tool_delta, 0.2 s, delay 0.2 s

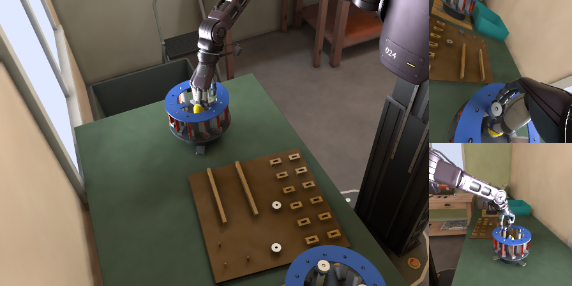R -86 817 945, 5 100 8, -48 9 -87, 38, tips 12 14 104, 20 64 105, 5 65 105, -8 33 55, -18 32 50. Base. Camera 1853, -6 73 68, 100 9 0

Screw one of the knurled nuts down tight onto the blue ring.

R501500507491496427499t500499500i500500500m500500500r500500500l500500500 B500500500
